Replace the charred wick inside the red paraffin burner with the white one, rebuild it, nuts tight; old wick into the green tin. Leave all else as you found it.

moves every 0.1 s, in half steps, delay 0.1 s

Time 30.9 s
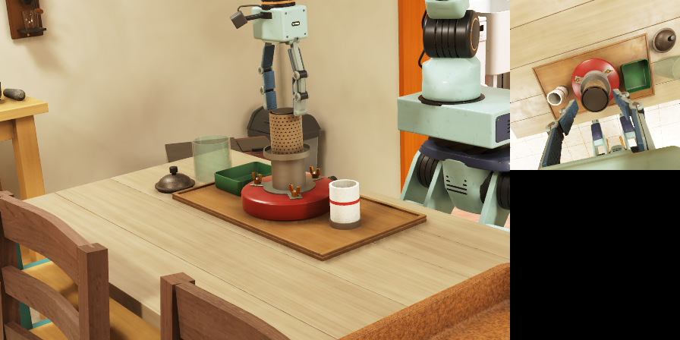C517 R509586634500600501440500580080e583489674

R500526503
R500512500
hold
hold
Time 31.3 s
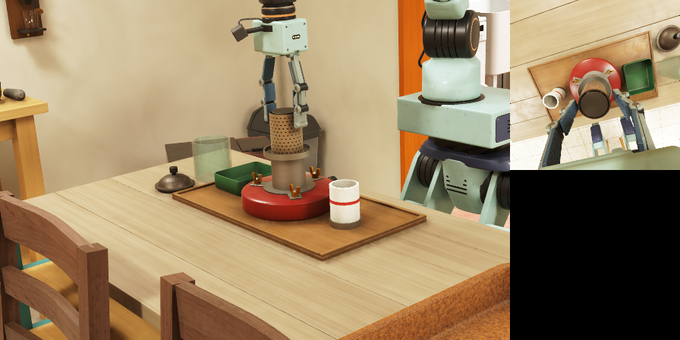C517 R509591635500600501440500580080e582490673

R500500500498500501475
hold
hold
hold
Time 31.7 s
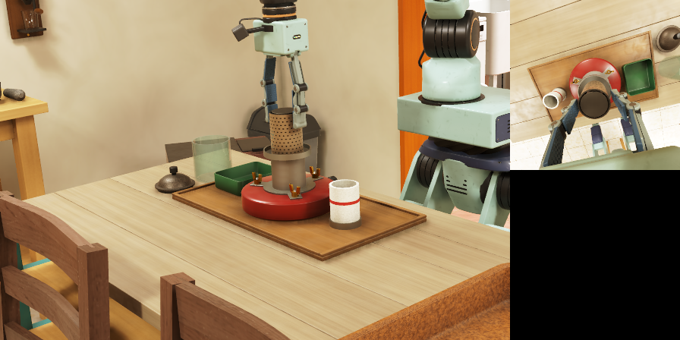C517 R509591635500600500440500580067e582490673

hold
hold
R500500500500500500491
hold
hold
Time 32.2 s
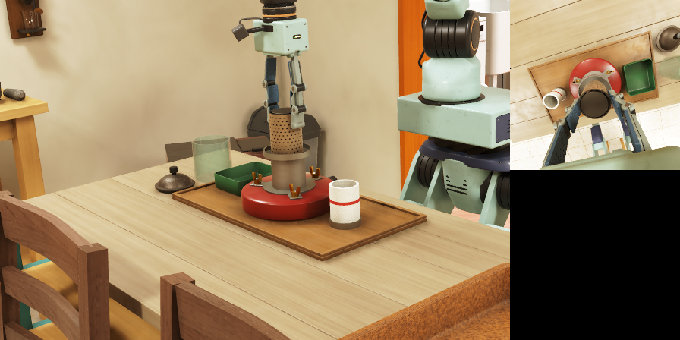C517 R509591635500600500440500580061e582490673

hold
hold
R500484500
R500466500
R500442500
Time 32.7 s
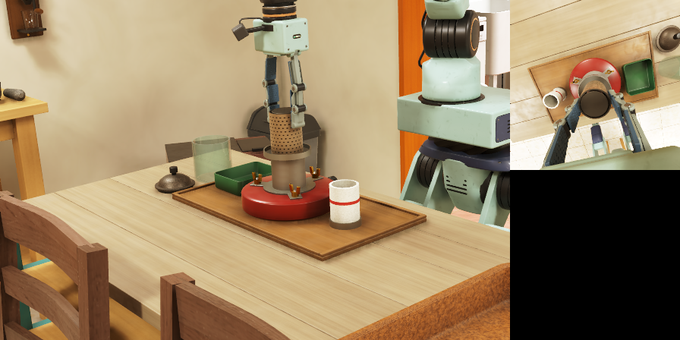C517 R509590635500600500440500580061e582489674

R500426500
R500414500
R503414500
R516428494
